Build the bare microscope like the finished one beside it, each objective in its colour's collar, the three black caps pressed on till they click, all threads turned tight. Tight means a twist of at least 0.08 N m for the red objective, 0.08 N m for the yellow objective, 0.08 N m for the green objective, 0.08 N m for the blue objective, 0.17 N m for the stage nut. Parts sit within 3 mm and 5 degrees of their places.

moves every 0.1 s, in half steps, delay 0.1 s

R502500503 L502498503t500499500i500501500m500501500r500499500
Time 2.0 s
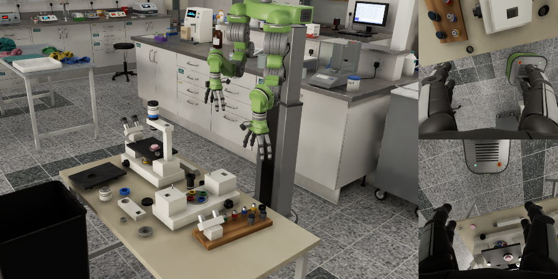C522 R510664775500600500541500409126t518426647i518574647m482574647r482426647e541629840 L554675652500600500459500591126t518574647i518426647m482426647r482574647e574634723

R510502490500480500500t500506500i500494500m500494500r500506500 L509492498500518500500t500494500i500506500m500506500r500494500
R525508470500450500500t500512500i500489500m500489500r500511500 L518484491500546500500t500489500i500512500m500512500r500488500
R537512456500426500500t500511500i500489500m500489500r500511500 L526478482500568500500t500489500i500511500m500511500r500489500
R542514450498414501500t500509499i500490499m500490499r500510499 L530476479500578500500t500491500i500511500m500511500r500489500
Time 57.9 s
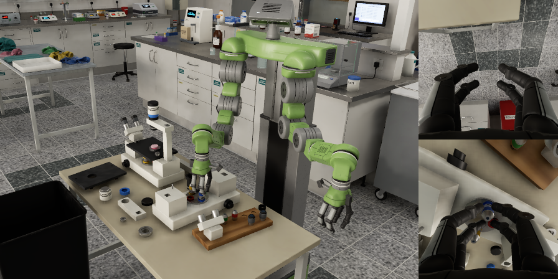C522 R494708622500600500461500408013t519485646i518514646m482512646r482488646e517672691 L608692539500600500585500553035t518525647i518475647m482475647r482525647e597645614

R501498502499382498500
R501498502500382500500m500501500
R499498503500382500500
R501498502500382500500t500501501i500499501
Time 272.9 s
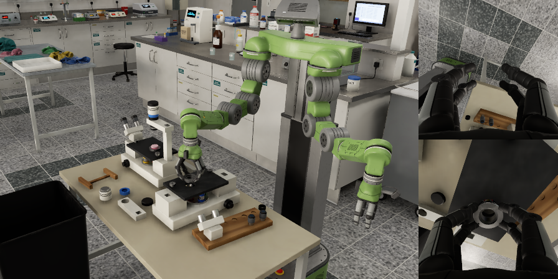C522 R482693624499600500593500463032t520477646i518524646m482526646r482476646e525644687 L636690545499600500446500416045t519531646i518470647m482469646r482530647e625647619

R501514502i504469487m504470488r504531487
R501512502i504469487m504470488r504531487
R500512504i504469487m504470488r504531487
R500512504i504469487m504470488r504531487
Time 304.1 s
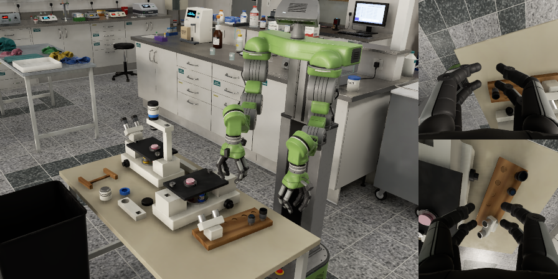C522 R522683609501600498581498442046t519469647i518531647m482531647r482469647e542648679 L576694572500600500406500467026t519521646i518479646m482479646r482521646e609654639

R419514607503512501500 L391498574501538502500
R426520613502510499500 L395496578501538502500
R431524615502512499500 L397494582501538502500
R437526618503512501500 L401490586501538502500
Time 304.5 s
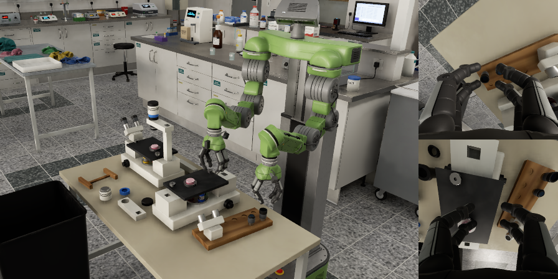C522 R504685629500600497576498435046t519469647i518531647m482531647r482469647e537651695 L554694587500600500400500494027t519522646i518479646m482478646r482522646e603655642

R442528620503512501500 L405488591501538502500
R445528621503512501500 L409486596501538502500
R450530622504512498500 L415486598501538502500
R455528624504510498500 L421484602501538502500
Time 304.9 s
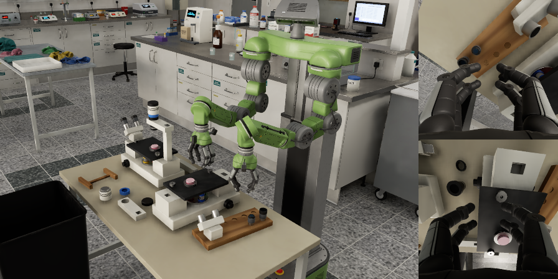C522 R492690653500600497570498429046t519469647i518531647m482531647r482469647e536657711 L534693605500600500402501521027t519522646i518479646m482478646r482522646e595653645

R458528626503510501500 L425480606501538502500
R461524627503512501500 L431478610501538502500
R462522629503512501500 L437478614501538502500
R464520630503512501500 L443480616501538502500
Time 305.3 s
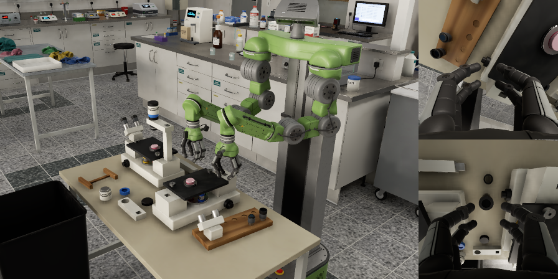C522 R483695679500600498564498423046t519469647i518531647m482531647r482469647e539660724 L518689627500600499411501546027t519522646i518479646m482478646r482522646e587650650

R467518631503512501500 L448482618503538501500
R469514630503512501500 L456486621502536499500
R471510630503512501500 L461492623500536500500
R473506631502512499500 L466508623501528502500e473490543
